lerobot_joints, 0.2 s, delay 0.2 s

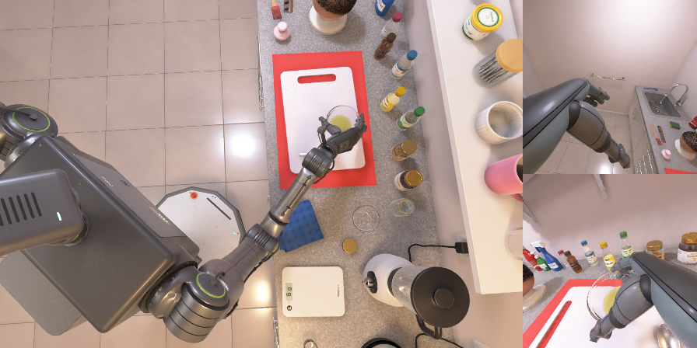R joints 19 4 95 -3 -51 72, 772 -215 1023, 59 53 -61, 69 -73 3, 114, tips 17 -12 147, 27 129 146, 3 122 149, -15 119 145, -33 115 126. L joints 39 139 138 96 -69 132, 424 414 1592, 62 -20 -76, -39 -92 -8, 114, tips 18 13 147, 25 -124 148, 5 -124 149, -15 -125 145, -33 -123 122. Torso joints 917. Camera 276 -262 2133, 14 11 -98, 66 -75 1
{"right_j1.pos": 19.0, "right_j2.pos": 4.2, "right_j3.pos": 94.6, "right_j4.pos": -2.9, "right_j5.pos": -50.8, "right_j6.pos": 72.3, "right_grip.pos": 100, "right_thumb_x.pos": 17.1, "right_thumb_y.pos": -12.4, "right_thumb_z.pos": 146.9, "right_index_x.pos": 26.8, "right_index_y.pos": 128.6, "right_index_z.pos": 145.8, "right_middle_x.pos": 3.1, "right_middle_y.pos": 121.9, "right_middle_z.pos": 148.7, "right_ring_x.pos": -15.4, "right_ring_y.pos": 119.2, "right_ring_z.pos": 145.2, "right_little_x.pos": -32.6, "right_little_y.pos": 115.3, "right_little_z.pos": 126.3, "left_j1.pos": 38.9, "left_j2.pos": 139.3, "left_j3.pos": 137.9, "left_j4.pos": 96.4, "left_j5.pos": -69.4, "left_j6.pos": 132.0, "left_grip.pos": 100, "left_thumb_x.pos": 17.9, "left_thumb_y.pos": 12.6, "left_thumb_z.pos": 147.0, "left_index_x.pos": 25.1, "left_index_y.pos": -124.1, "left_index_z.pos": 148.4, "left_middle_x.pos": 4.8, "left_middle_y.pos": -124.5, "left_middle_z.pos": 149.1, "left_ring_x.pos": -14.9, "left_ring_y.pos": -125.1, "left_ring_z.pos": 144.7, "left_little_x.pos": -33.4, "left_little_y.pos": -123.0, "left_little_z.pos": 122.4, "t1.pos": 916.9}

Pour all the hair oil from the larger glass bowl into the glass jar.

{"right_j1.pos": 17.6, "right_j2.pos": 14.5, "right_j3.pos": 101.7, "right_j4.pos": -2.2, "right_j5.pos": -58.0, "right_j6.pos": 82.0, "right_grip.pos": 92, "right_thumb_x.pos": 15.1, "right_thumb_y.pos": 31.6, "right_thumb_z.pos": 150.9, "right_index_x.pos": 20.8, "right_index_y.pos": 106.6, "right_index_z.pos": 150.8, "right_middle_x.pos": 7.1, "right_middle_y.pos": 90.9, "right_middle_z.pos": 147.7, "right_ring_x.pos": -13.4, "right_ring_y.pos": 114.2, "right_ring_z.pos": 146.2, "right_little_x.pos": -32.6, "right_little_y.pos": 115.3, "right_little_z.pos": 126.5, "left_j1.pos": 39.0, "left_j2.pos": 139.1, "left_j3.pos": 137.9, "left_j4.pos": 96.3, "left_j5.pos": -69.6, "left_j6.pos": 132.0, "left_grip.pos": 100, "left_thumb_x.pos": 17.9, "left_thumb_y.pos": 12.6, "left_thumb_z.pos": 147.0, "left_index_x.pos": 25.1, "left_index_y.pos": -124.1, "left_index_z.pos": 148.4, "left_middle_x.pos": 4.8, "left_middle_y.pos": -124.5, "left_middle_z.pos": 149.1, "left_ring_x.pos": -14.9, "left_ring_y.pos": -125.1, "left_ring_z.pos": 144.7, "left_little_x.pos": -33.4, "left_little_y.pos": -122.9, "left_little_z.pos": 122.4, "t1.pos": 917.0}
